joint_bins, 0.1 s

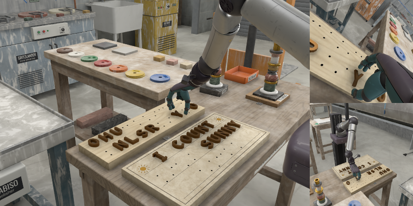R joints -5 65 -29 82 100 29 -95, 673 -104 64, -1 0 -100, 100 9 -1, 55, tips 15 12 125, 24 81 126, 6 82 126, -10 40 66, -21 39 60. Torso joints 765. Base. Camera -52 713 601, 66 -62 -43, -68 -73 1

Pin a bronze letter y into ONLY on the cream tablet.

128 128 128 128 128 128 128 145 128 128 128 128 128 128 128 128 128 128 128 128 128 128 128 128 128 128 128
